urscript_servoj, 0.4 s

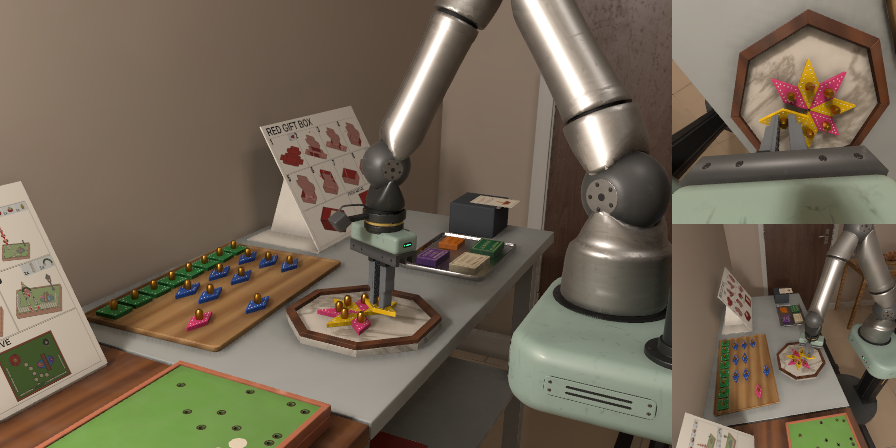R joints 26 29 34 135 -40 25 -26, 394 28 59, 1 1 -100, 92 -39 1, 12. Torso joints 509. Camera -93 1085 526, 46 -84 -28, -88 -48 1
servoj([0.4494, 0.5095, 0.5887, 2.3565, -0.6902, 0.4305, -0.4532])
rq_move(228)
set_torso([0.509])

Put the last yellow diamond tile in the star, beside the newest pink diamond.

servoj([0.4191, 0.5286, 0.5531, 2.3578, -0.7176, 0.4069, -0.4249])
rq_move(255)
